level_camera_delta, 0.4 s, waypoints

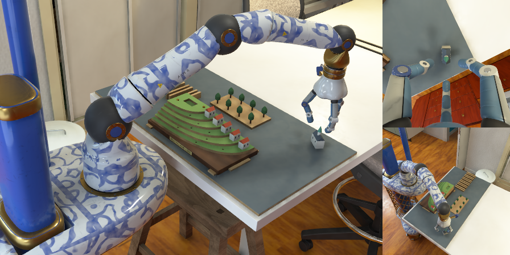R 406 765 1201, 1 100 0, 92 -1 -38, 55, tips 0 -36 147, 31 18 147, -31 18 146. Base. Camera 864, 2 55 83, 100 -4 0

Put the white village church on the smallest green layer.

R500504501500500500501t500501500i499499500m500500500 B500499500
